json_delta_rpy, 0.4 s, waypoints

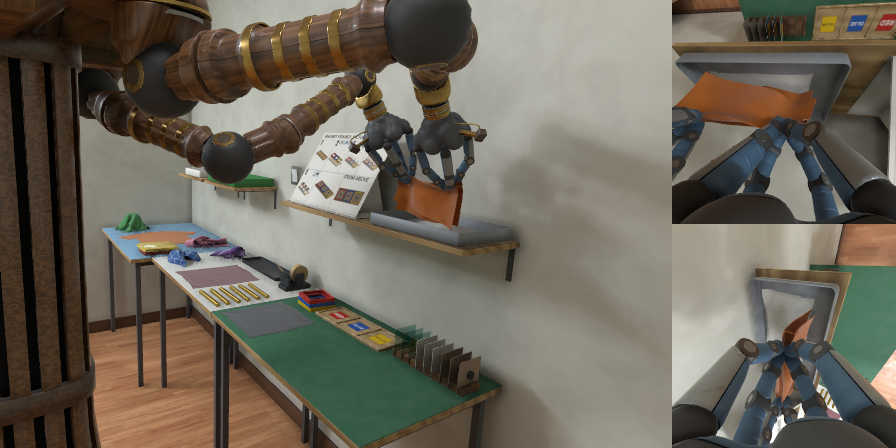R 738 -377 550, 52 9 -85, -59 76 -29, 7, tips 0 -13 180, 11 4 179, 1 13 181, -8 -2 182. L 752 -219 550, 50 -19 -85, -49 75 -45, 0, tips 0 7 180, 10 -1 184, -5 -11 181, -19 1 175. Base. Camera -210 -1042 627, 65 74 -17, 76 -65 5

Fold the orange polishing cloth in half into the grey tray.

{"right": {"position": {"x": 3.2, "y": 0.2, "z": -24.0}, "grip": 0.00, "thumb": {"thumb_x": 0.0, "thumb_y": 13.1, "thumb_z": -8.1}, "index": {"index_x": -16.0, "index_y": -4.0, "index_z": -9.9}, "middle": {"middle_x": -0.9, "middle_y": -21.0, "middle_z": -12.9}, "ring": {"ring_x": 21.1, "ring_y": 2.0, "ring_z": -12.9}}, "left": {"position": {"x": 3.6, "y": 0.6, "z": -24.8}, "thumb": {"thumb_x": 0.0, "thumb_y": -14.6, "thumb_z": -8.4}, "index": {"index_x": -27.8, "index_y": 0.6, "index_z": -14.4}, "middle": {"middle_x": 5.0, "middle_y": 22.9, "middle_z": -13.2}, "ring": {"ring_x": 7.6, "ring_y": -0.3, "ring_z": -3.4}}, "base": {"forward": 0.1, "left": 0.1, "turn_left": 0.0}}
